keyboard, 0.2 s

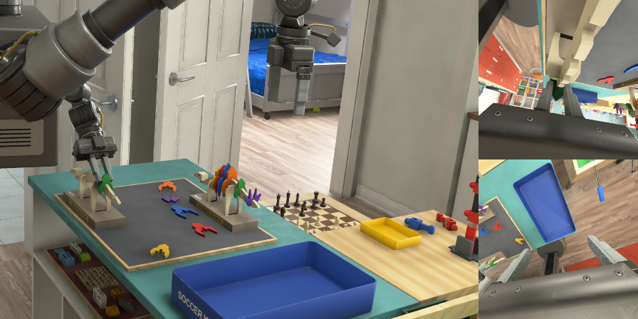R 121 314 1387, 0 100 0, 38 0 -93, 110. L -319 676 1850, 41 67 -62, 84 0 55, 22. Camera 1577, 3 30 95, 100 -9 0

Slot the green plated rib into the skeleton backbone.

L> f1 z15
